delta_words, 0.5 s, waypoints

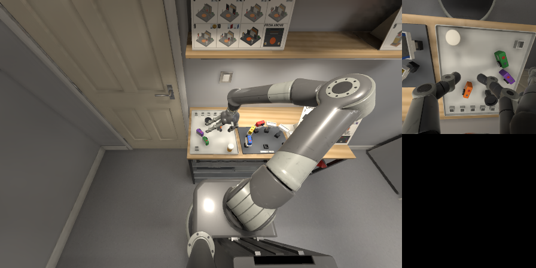R 165 749 528, -7 100 -3, -100 -7 0, 36, tips 0 -31 176, 30 124 157, 0 29 178, -30 125 157. Base. Camera 889, 0 84 55, 100 0 0

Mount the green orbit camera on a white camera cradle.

R left 120 down 44 near 31 tipaway 2 ccw 28 tipright 1 close 1t500501500i500500500m500500500r500500500 B500500500
